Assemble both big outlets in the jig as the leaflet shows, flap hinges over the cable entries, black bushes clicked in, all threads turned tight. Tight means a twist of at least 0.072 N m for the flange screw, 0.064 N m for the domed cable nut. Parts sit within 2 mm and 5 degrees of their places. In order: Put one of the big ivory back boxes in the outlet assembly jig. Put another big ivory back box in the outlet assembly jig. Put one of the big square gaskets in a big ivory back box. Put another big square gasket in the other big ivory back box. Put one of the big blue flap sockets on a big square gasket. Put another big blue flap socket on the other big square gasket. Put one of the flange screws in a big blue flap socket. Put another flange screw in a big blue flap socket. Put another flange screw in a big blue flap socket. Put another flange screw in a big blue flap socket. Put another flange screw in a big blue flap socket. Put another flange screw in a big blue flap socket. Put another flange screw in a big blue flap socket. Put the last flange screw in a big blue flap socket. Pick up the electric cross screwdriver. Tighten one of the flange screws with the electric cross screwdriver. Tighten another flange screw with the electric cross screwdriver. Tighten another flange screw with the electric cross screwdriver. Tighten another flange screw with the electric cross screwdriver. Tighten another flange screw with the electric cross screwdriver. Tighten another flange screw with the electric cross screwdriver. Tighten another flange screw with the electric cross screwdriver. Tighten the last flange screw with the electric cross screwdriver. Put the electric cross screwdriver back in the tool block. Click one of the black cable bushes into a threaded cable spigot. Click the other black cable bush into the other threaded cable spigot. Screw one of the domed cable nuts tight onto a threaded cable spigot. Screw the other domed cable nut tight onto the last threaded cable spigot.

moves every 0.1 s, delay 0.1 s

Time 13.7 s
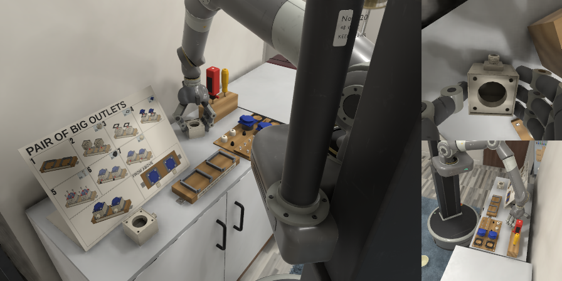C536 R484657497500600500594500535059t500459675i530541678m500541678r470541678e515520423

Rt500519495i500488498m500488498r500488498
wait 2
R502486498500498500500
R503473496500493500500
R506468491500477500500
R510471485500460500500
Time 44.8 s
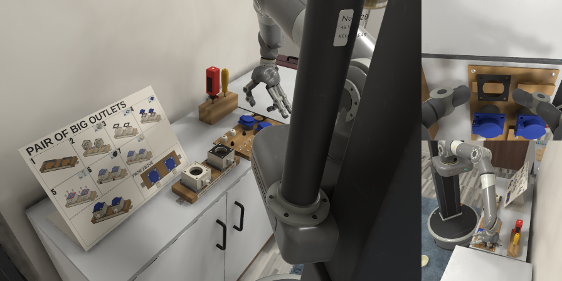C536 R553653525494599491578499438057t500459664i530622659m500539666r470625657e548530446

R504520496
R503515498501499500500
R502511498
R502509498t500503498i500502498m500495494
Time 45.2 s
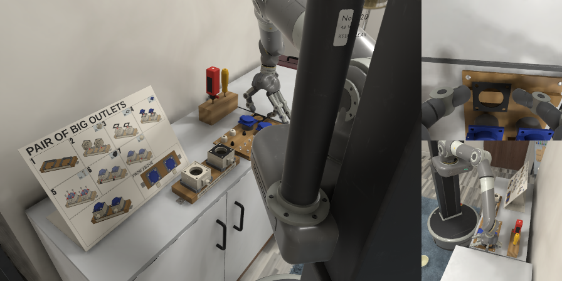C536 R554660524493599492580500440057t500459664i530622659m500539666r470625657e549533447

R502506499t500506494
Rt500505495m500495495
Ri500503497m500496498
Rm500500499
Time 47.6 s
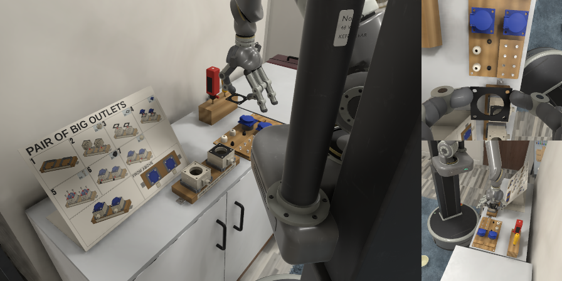C536 R525617477500600502579501438049t500463659i530610669m500535661r470606670e532481398

R469519446502500499500
R469521446502500499500
R470522446501500498500
R470523446501501499500
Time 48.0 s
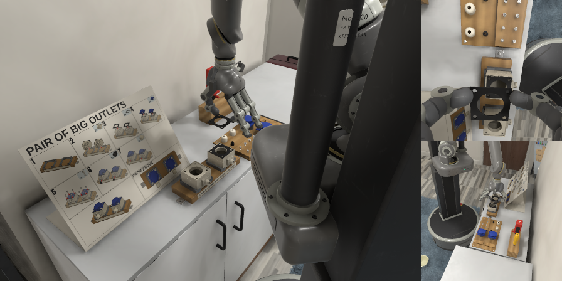C536 R511625452502600505579501438049t500463659i530608670m500535661r470606670e525478383

R469521448501500499500
R472518452
R477514459500500500500
R488508476
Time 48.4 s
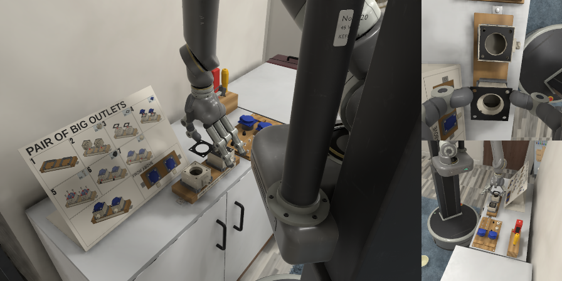C536 R497634430505600506578500438049t500463659i530608670m500535661r470606670e516481370

hold
hold
R501500500
R501502499
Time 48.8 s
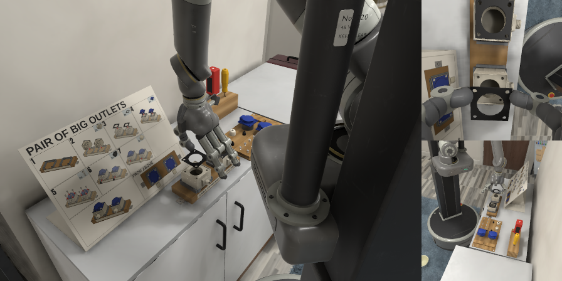C536 R494636424505600506578500438049t500463659i530608670m500535661r470606670e515482366

R502512501498500502500
R502522503495500503500
R502523504495501503500
R502520502496501503500
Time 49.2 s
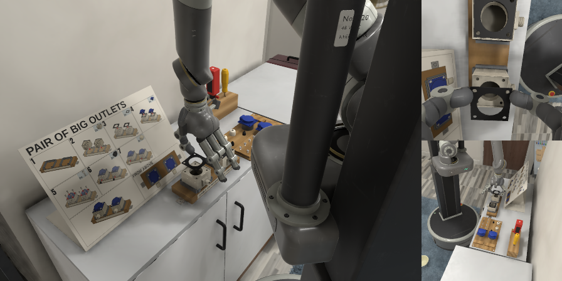C536 R493640424503600503578500438049t500463659i530608670m500535661r470606670e513484372

R502515499
R502512499
hold
R502503499
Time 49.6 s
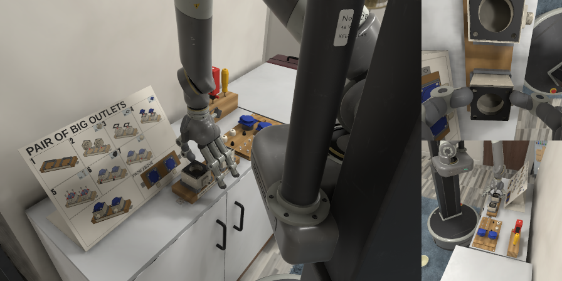C536 R493647425501600499578499437049t500463659i530608670m500535661r470606670e512488381

hold
R502501499
hold
hold
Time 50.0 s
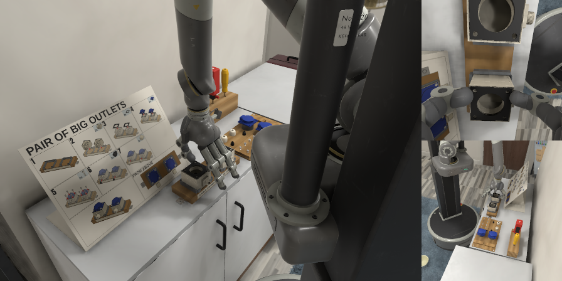C536 R493647425501600499578499437049t500463659i530608670m500535661r470606670e512488381

hold
R502502499
R502503498
hold
R502503499
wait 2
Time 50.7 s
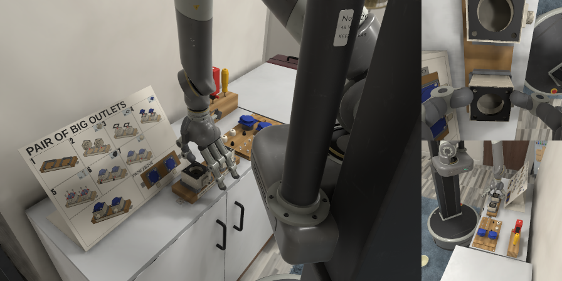C536 R494648425501600500578499437049t500463659i530608670m500535661r470606670e512488381

R502502499t500503499m500496499
R502500499t500501500m500499500
R502498499t500499501m500501501
R502494499t500498503m500502504
R503487501t500497505m500503505
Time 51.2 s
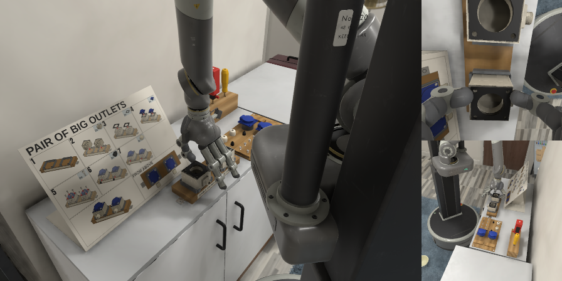C536 R494647425501600499578499437050t500462659i530608670m500536662r470606670e512487381

R506481505500498501500i500501499r500501499
R517482517500491501500i500508494r500509494
R528487530500483500500i500512491r500514491
R537494539500474500500i500512491r500513491
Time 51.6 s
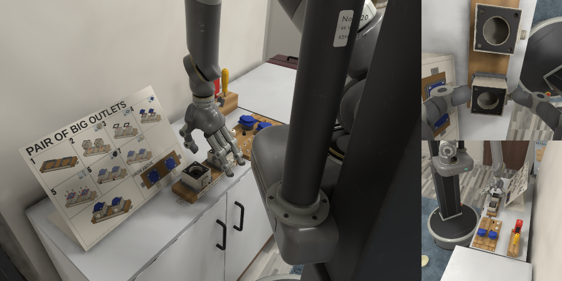C536 R498639430500600500584500445055t500460665i530612667m500538666r470611667e517482380

R540499543500467501500t500500499i500509493r500509493
R541503544500465501500r500505495
R542505544500465500500i500503497
R542506544500465500500r500504497
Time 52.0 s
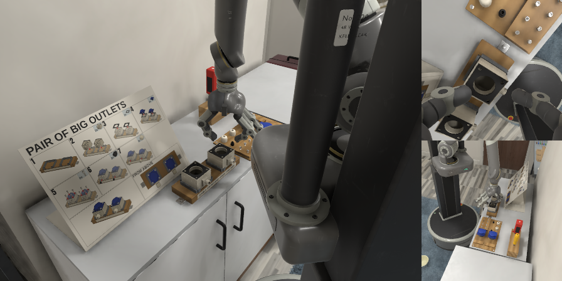C536 R515638449500600500600500493055t500460664i530623658m500538666r470621660e529481396

R542507544500465501500r500503497
R543508544500465501500r500504496
R544509545501465501500
R543509545501467501500
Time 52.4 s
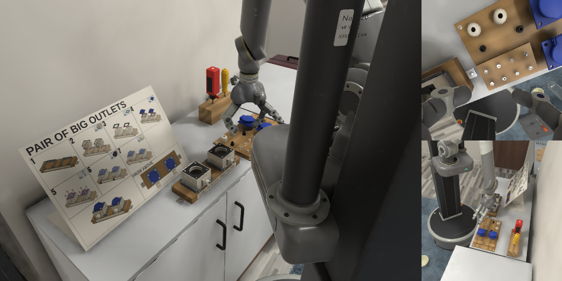C536 R533641470500600500589500546055t500460664i530624657m500538666r470624658e543485414

R543509545500471500500
R540509541500479500500
R533508534501488501500
R522505521
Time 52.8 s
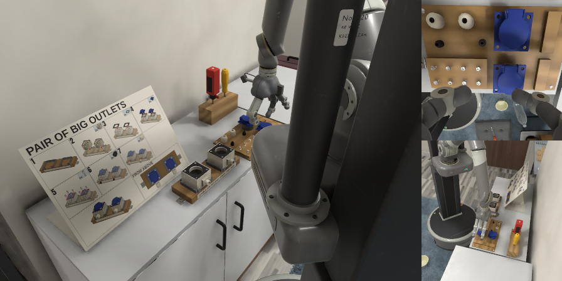C536 R551645489500600499564501577055t500460664i530624657m500538666r470624657e558493428

R509502507501499500500
R502500500
hold
hold
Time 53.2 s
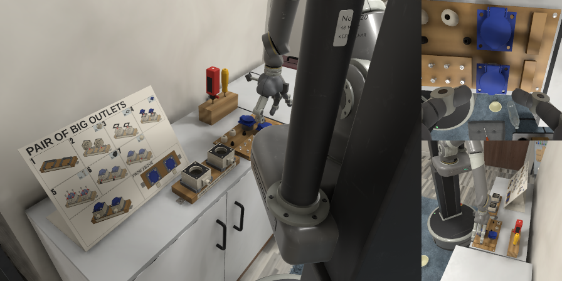C536 R554645493500600500562500579055t500460664i530624657m500538666r470625657e562496431

R502510499
R502521499500501500500
R502524499
R502519500
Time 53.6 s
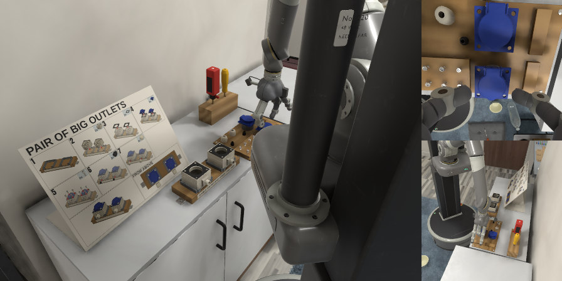C536 R554651493500600500563500578055t500460664i530624657m500538666r470625657e561499434

R502514499
R502513498
R501509499
R501504499
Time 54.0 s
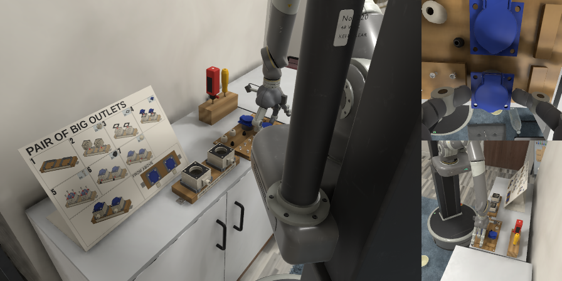C536 R554657493500600500563500578055t500460664i530624657m500538666r470625657e561503437

hold
Rt500501500m500498500
R502502499t500503499i500497503m500494499r500496503
Rt500504499i500494505r500493506
R502501499i500493506r500493506
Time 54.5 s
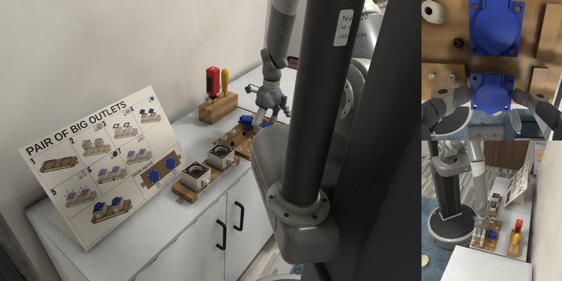C536 R554658493500600500563500578054t500460664i530623658m500537666r470622659e561504437

R502500499i500492506m500495499r500494505
R502500499i500492506r500492506
R501500499i500492506r500492506
R501500499i500494504r500493505
